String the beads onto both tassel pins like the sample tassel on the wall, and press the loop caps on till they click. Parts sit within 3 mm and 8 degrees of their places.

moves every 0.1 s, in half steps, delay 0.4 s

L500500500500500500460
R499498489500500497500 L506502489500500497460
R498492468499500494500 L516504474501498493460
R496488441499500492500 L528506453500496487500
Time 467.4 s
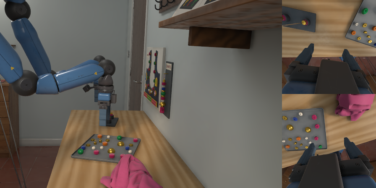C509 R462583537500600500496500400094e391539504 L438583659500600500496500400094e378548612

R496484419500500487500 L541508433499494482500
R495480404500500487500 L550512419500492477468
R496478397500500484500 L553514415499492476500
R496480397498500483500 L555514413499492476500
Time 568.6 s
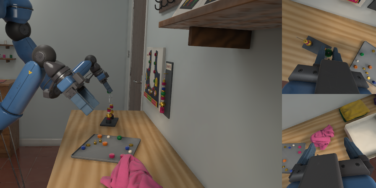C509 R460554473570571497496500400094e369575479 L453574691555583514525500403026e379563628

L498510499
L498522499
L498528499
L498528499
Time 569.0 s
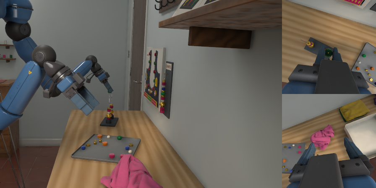C509 R460554473570571497496500400094e369575479 L454574693555582514525500403026e379563629

L500544500
L500562500
L500572500
L500568500
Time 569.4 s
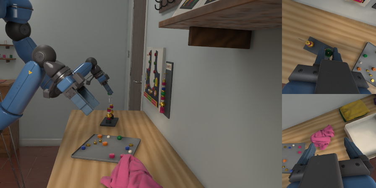C509 R460554473570571497496500400094e369575479 L454579693555582514525500403026e377565627

L498552499
L498532499500500500514
L498514499
hold
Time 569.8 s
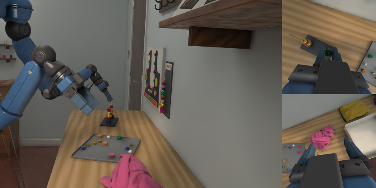C509 R460554473570571497496500400094e369575479 L454592693555582514525500403026e375567623

L499500502
hold
hold
hold
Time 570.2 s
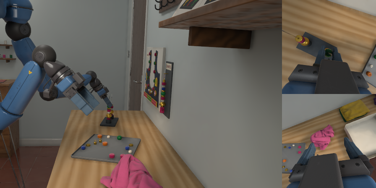C509 R460554473570571497496500400094e369575479 L454598693555582514525500403026e374568623

hold
L482498493
L462500487
L439502477500498500500
L432502463500496500500
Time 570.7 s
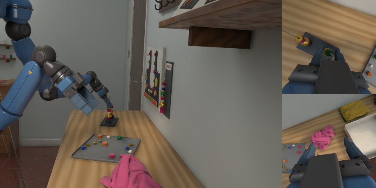C509 R460554473570571497496500400094e369575479 L454598693555582514525500403040e374568623

L459510439500488500500
L498518419500480500500
L530522411500476500500
L545522413500476500500
